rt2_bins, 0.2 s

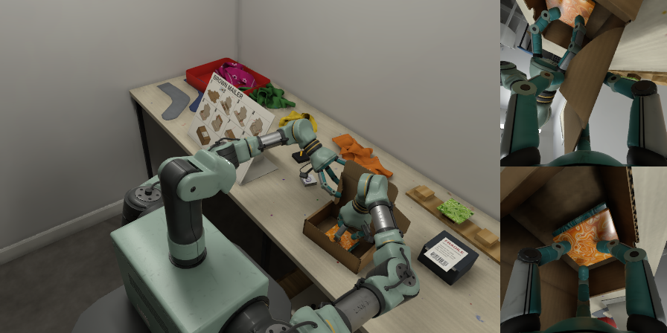R 610 6 50, 2 20 -98, -53 83 16, 46, tips 0 -30 147, 27 15 147, -27 16 146. L 668 78 164, 6 -88 -48, 54 43 -72, 63, tips 0 38 147, 34 -22 147, -34 -19 147. Base. Camera -175 -395 984, 52 57 -63, 76 -65 3

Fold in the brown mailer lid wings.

0 128 128 128 128 128 128 160 128 126 127 128 128 128 128 128 128 129 128 128 128 128 128 148 128 128 128 127 129 128 128 128 128 128 128 128
